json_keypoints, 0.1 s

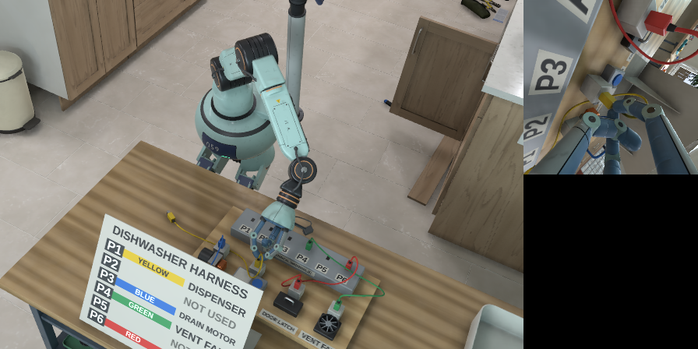R 539 422 88, 80 -2 -61, 61 -3 80, 17, tips 0 28 102, 8 8 143, -7 8 143. Base. Camera 1374 736 1333, -64 -26 -72, -46 88 9
{"arm": {"points": [443.8, 424.5, 160.5, 527.8, 422.1, 72.9, 550.5, 421.0, 102.6], "thumb": [0.0, 28.3, 102.0], "index": [7.6, 8.1, 143.2], "middle": [-7.1, 8.1, 143.2]}, "base": [0.0, 0.0, 0.000]}

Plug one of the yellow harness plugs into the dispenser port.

{"arm": {"points": [449.1, 424.9, 159.5, 530.6, 422.2, 69.2, 555.8, 421.1, 101.2], "thumb": [0.0, 28.3, 101.8], "index": [-12.6, -3.8, 128.3], "middle": [12.8, -4.3, 128.3]}}
